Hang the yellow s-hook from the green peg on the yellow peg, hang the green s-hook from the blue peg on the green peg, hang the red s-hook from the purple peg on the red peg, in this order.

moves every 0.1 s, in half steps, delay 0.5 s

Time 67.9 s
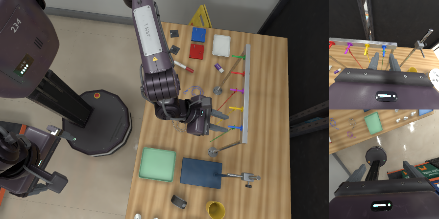C573 R437628256500600500462500408110e362559240 L549662285586550486484500401030e481612370

L534522500
L532520499
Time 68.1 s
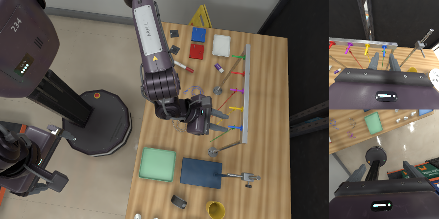C573 R437628256500600500462500407110e362559240 L549662285586550486484500401030e481612370

L523514501
L513508501
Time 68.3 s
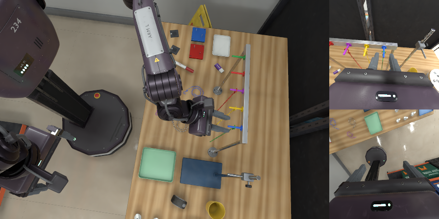C573 R437628256500600500462500407110e362559240 L551663284586550486484500401030e481612369

L504502502
hold
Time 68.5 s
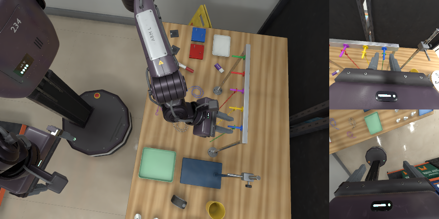C573 R437628256500600500462500408110e362559240 L556667284586550486484500401030e480614368

hold
L498498504500500500470
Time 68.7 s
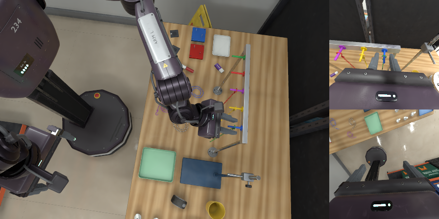C573 R437628256500600500462500408110e362559240 L559669284586550486484500401030e480615367

hold
hold
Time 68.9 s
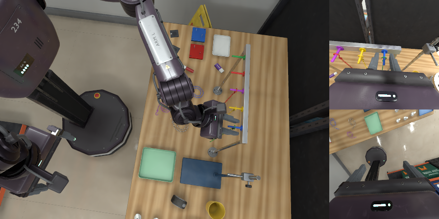C573 R437628256500600500462500407110e362560240 L560669283586550486484500401030e480616366

hold
L498498504
hold
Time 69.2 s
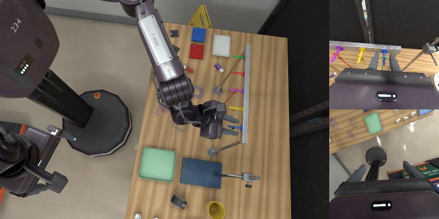C573 R437628256500600500462500408110e362560240 L560669283586550486484500401030e480616366

hold
hold
hold
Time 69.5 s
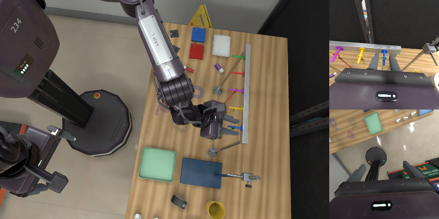C573 R437628256500600500462500407110e362560240 L560669283586550486484500401022e480616366

L492496506
L485496506e498492497
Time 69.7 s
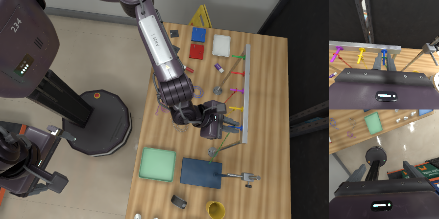C573 R437628256500600500462500408110e362560240 L560669283586550486484500401013e480616366

L475496506e498494501
L467496506e502502506
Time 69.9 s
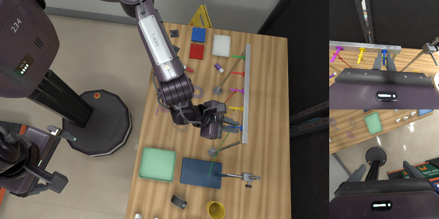C573 R437628256500600500462500408110e362560240 L560669283586550486484500401013e480616366

L461498508e503504508
L461500511e501502509
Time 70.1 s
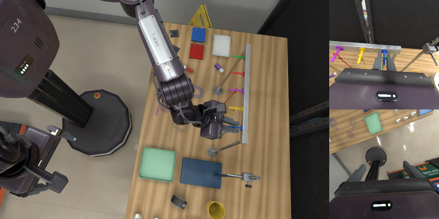C573 R437628256500600500462500408110e362560240 L560669283586550486484500401013e480616366

L466500517
L474500526
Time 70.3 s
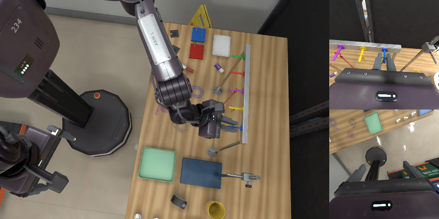C573 R437628256500600500462500407110e362560240 L558669284586549486484500401013e480615366

L487500539e510516537
L498498551
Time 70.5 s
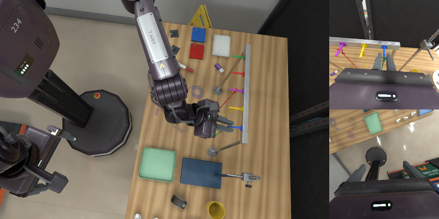C573 R437628256500600500462500408110e362560240 L553669284586550486484500401013e481615369

L507498567
L509498577
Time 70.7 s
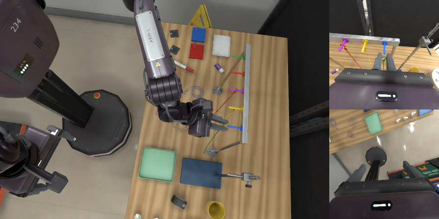C573 R437628256500600500462500408110e362559240 L550669285586550486484500401013e481614369

L509498587
L511498593e498488583
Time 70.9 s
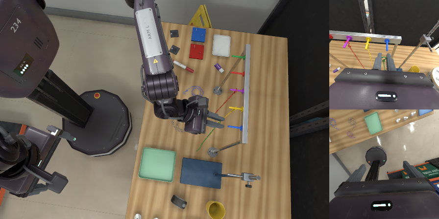C573 R437628256500600500462500408110e362559240 L548669288586550486484500401013e482615372

L512498598e492482585
L511498601e486488589
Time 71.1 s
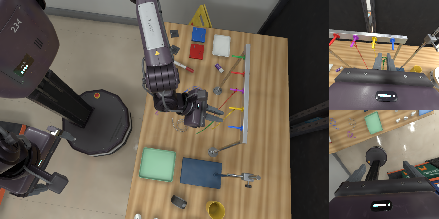C573 R437628256500600500462500407110e362560240 L548669294586550486484500401013e483616378

L511498601e479492590
L512500595e471494583
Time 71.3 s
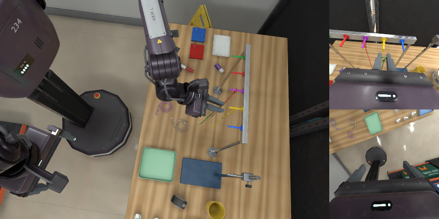C573 R437628256500600500462500407110e362560240 L550669305586550486484500401013e484616391

L513498587e475494570
L514498577
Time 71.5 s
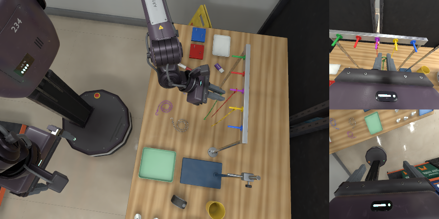C573 R437628256500600500462500407110e362560240 L551669313586549486484500401013e484615396

L513498562
L512500551
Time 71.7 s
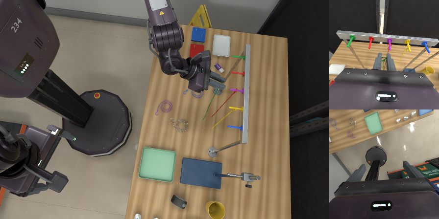C573 R437628256500600500462500407110e362560240 L553669327586550486484500401013e481613412

L507498534
L504498522
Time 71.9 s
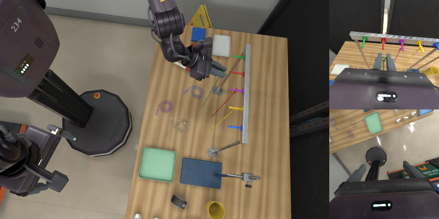C573 R437627256500600500462500408110e362560240 L555669335586550486484500401013e479612416

hold
hold
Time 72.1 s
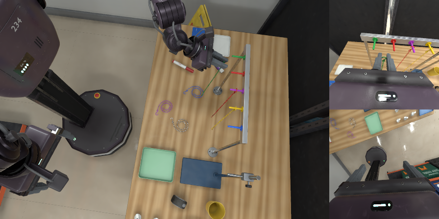C573 R437627256500600500462500408110e363560240 L557669343586550486484500401013e476612424

hold
hold
